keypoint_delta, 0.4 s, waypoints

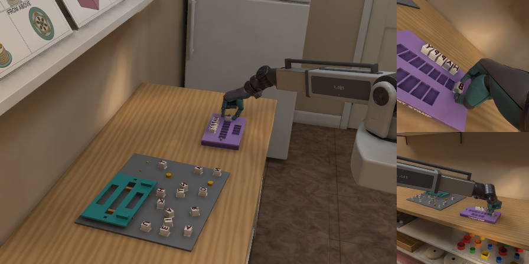R 173 910 1927, -12 99 2, -97 -12 21, 12, tips 15 25 122, 15 72 123, 7 32 74, -8 29 68, -17 31 58. Base. Camera 1753, 2 46 89, 100 -5 0

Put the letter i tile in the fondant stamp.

R497476489506500502497499503t500498500i500500500m499503509r500502508l500501511
